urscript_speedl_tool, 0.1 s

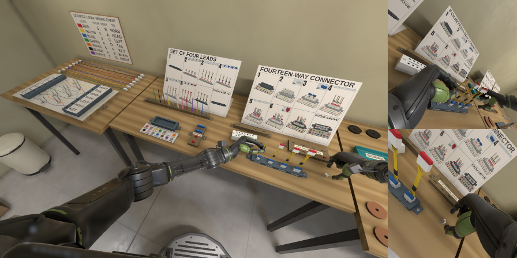R 552 576 283, -1 100 3, 14 -3 99, 21, tips 15 20 125, 15 69 125, 6 43 75, -10 40 66, -22 39 60. L 282 542 365, 96 4 -27, -27 2 -96, 0, tips 15 -39 124, 23 -52 125, 6 -52 125, -10 -43 56, -22 -42 51. Base. Head 6 49. Camera 1425, 0 75 66, 100 0 0

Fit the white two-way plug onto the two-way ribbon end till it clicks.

speedl(in_tool([0.002, 0.000, 0.010, -0.11, 0.02, -0.64]), a=5) # right
rq_move(225) # right
set_thumb([-0.002, 0.029, -0.001]) # right
set_index([0.000, -0.038, 0.000]) # right
set_middle([0.000, 0.000, 0.000]) # right
set_ring([0.000, 0.000, 0.000]) # right
set_little([0.000, 0.000, 0.000]) # right
speedl(in_tool([0.000, 0.000, 0.000, 0.00, 0.00, 0.00]), a=5) # left
rq_move(255) # left
set_thumb([0.000, 0.000, 0.000]) # left
set_index([0.000, 0.000, 0.000]) # left
set_middle([0.000, 0.000, 0.000]) # left
set_ring([0.000, 0.000, 0.000]) # left
set_little([0.000, 0.000, 0.000]) # left
set_base([0.000, 0.000, 0.00])
set_head([0.00, 0.00])
